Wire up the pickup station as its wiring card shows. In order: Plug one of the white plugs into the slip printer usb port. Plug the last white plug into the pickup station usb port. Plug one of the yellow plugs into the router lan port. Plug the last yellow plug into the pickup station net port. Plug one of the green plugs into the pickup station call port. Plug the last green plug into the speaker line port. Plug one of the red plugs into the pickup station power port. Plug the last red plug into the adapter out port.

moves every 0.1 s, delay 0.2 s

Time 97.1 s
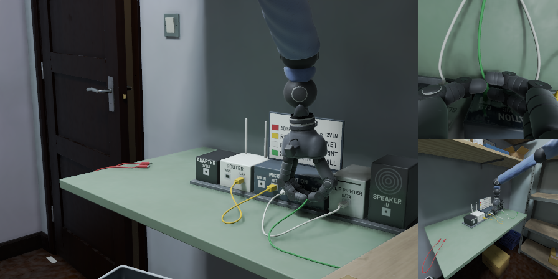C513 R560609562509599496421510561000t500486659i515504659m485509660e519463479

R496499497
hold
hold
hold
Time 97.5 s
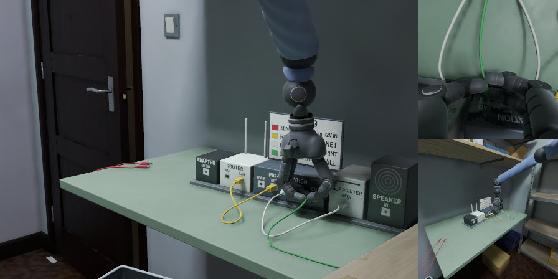C513 R559609561509599496421510561000t500486659i515504659m485509660e519463479

Rt500504497i500500499m500497498
R497499497t500498499i500508500m500504499
Rt500491500i500517501m500512500
R497498498t500488502i500518501m500513500
R496493498t500490501m500512501
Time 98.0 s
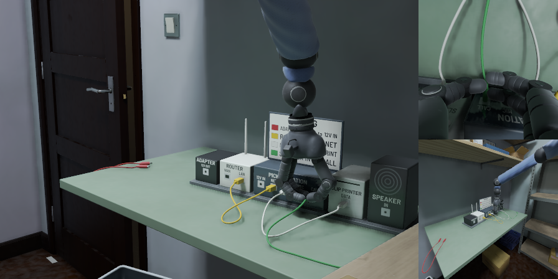C513 R559609561509599496421510561000t500486658i515506659m485509660e519463478

R495487495t500495500
R493480487500502501500t500499499
R493476477500504501500
R499483463501509501500e499491467
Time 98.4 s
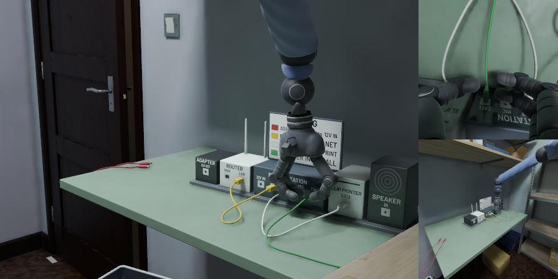C513 R557606559509600496422510561026t500474659i515524660m485523660e519461473

R507494450501515502500
R512500444501518503500
R513502443501518503500
R513502442501518502500
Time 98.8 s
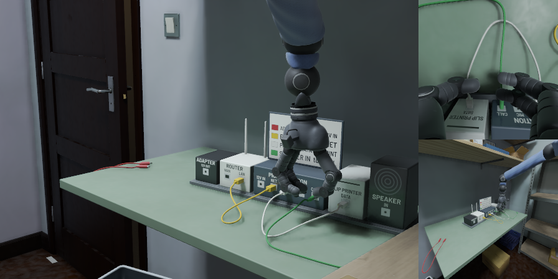C513 R558601540507600496433507574027t500475658i515524660m485524660e518458455

R512501442502519502500e490502458
R512501443502519501500
R512502445502517501500
R510506451501514501500
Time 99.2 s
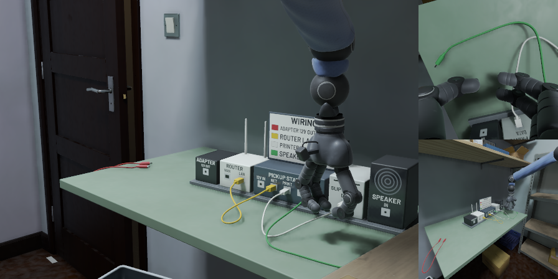C513 R564602518502600497454503589027t500475658i515524660m485524660e514459439

R508508460501511501500
R505507472501507500500
R503504484500504500500e497502495
R501500493e501500503
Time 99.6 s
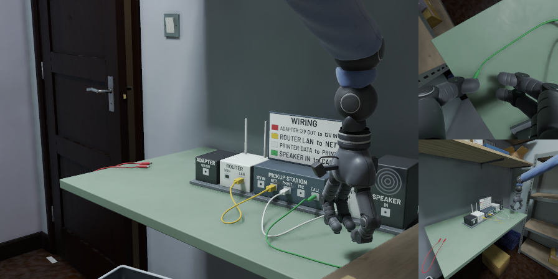C513 R569606494500600500476500597027t500475658i515524660m485524660e509462423

hold
R498498501
hold
R498499500500501499500t500503500i500497500m500496500
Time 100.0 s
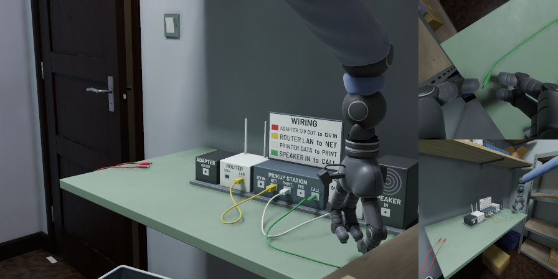C513 R570607491500600500478500598027t500475658i515524660m485524660e509461422

R498501501500504499500i500499500m500498500
R498504501501508498500t500503500i500497500m500497500
R497509502501516496500i500499500m500499500
R496515502500522495500t500502499i500498499m500498499
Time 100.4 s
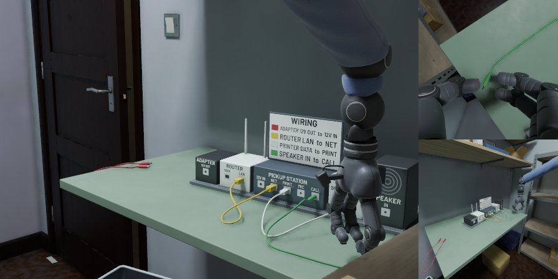C513 R570607492501600500482500598022t500477658i515522660m485522660e508462422

R496518502500519495500t500499500i500499500m500499500
R497517502500512496500t500501499i500498499m500498499
R498513501500506498500t500499500i500500501m500499500
R498509500t500500501i500500501m500500501
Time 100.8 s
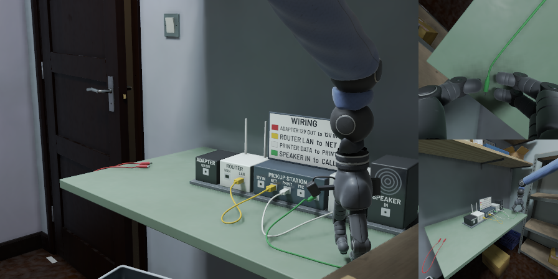C513 R569615492508600499510501600020t500478658i515521659m485520660e508468422

R498504500t500500501m500501501e501502504
Rm500501500e502500505
hold
hold
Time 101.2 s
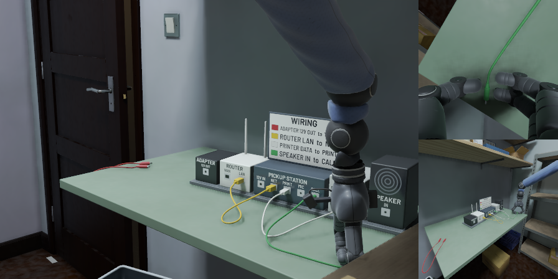C513 R569619492509600498513500599020t500478659i515520660m485520660e508468423

Rt500504500i500496501m500496500
Rt500505500m500495500
Ri500496500
Rt500504500i500495500m500495500
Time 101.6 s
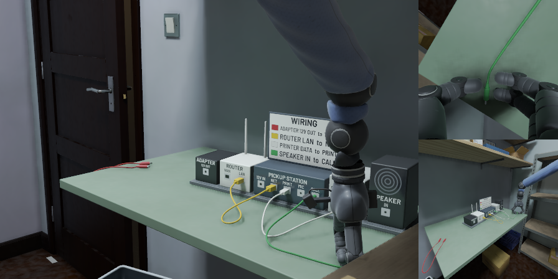C513 R569619492509600499513500599014t500481659i515518660m485518660e508468423

Rt500503500m500495500
R499499500t500503500i500496501m500495500
Rt500504500i500496501m500495500
Rt500504500i500496501m500495500
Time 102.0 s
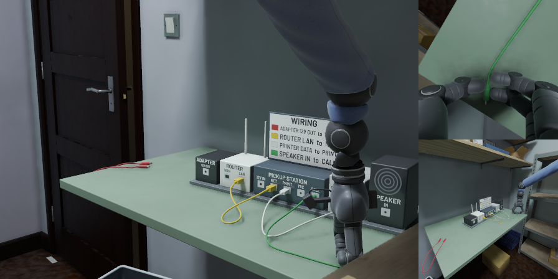C513 R569619492509600498513500599005t500485659i515513659m485512660e508468423

Rt500504500i500496501m500495500
Rt500499500i500496501m500501500
Ri500495500m500501499
Ri500495500
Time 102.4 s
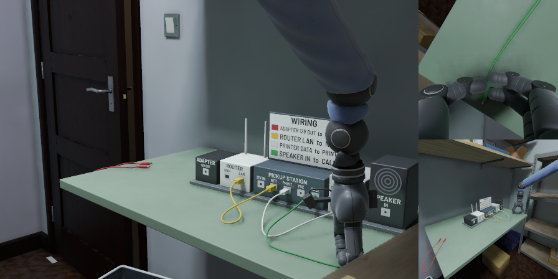C513 R569619492509600499513500599000t500487659i515509660m485510661e508468423

Ri500495500
Rt500503499i500500499m500498499
Rt500504498i500500499m500496499
hold
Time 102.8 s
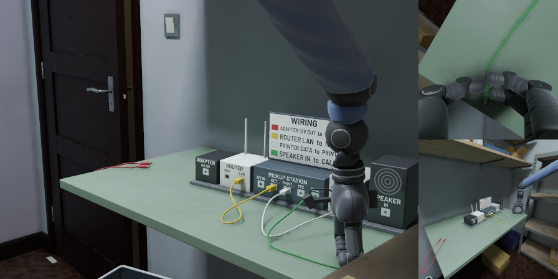C513 R569619492509600498513500599000t500486659i515504660m485511660e508468423

hold
hold
hold
hold
hold
